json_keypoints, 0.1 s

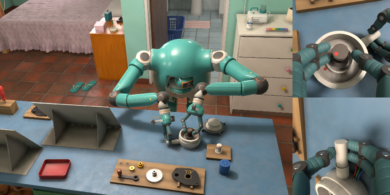R 577 -35 28, 58 19 -80, -76 -24 -61, 15, tips 0 -16 144, 12 16 145, -12 17 145. L 543 71 80, 67 -25 -70, -34 -94 1, 34, tips 0 25 144, 12 -26 146, -12 -26 146. Base. Camera 1775 84 1155, -81 -15 -57, -14 99 -6
{"right": {"points": [508.0, -58.0, 123.9, 590.5, -30.9, 39.2, 563.7, -39.4, 17.7], "thumb": [0.0, -16.1, 144.4], "index": [11.5, 16.1, 145.3], "middle": [-11.5, 16.7, 145.3]}, "left": {"points": [462.7, 100.4, 163.8, 533.5, 45.3, 79.7, 552.0, 95.8, 79.4], "thumb": [0.0, 25.3, 144.3], "index": [11.5, -25.5, 145.8], "middle": [-11.5, -25.5, 146.1]}, "base": [0.0, 0.0, 0.000]}

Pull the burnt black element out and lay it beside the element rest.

{"right": {"points": [508.0, -57.8, 124.3, 584.8, -32.6, 35.0, 569.2, -37.5, 22.6], "thumb": [0.0, 6.2, 134.1], "index": [11.5, -2.9, 137.4], "middle": [-11.5, -4.1, 135.6]}, "left": {"points": [462.7, 100.5, 164.1, 531.9, 40.9, 80.0, 553.7, 100.4, 79.6], "thumb": [0.0, 30.8, 145.0], "index": [11.5, -29.8, 146.5], "middle": [-11.5, -29.8, 146.7]}}
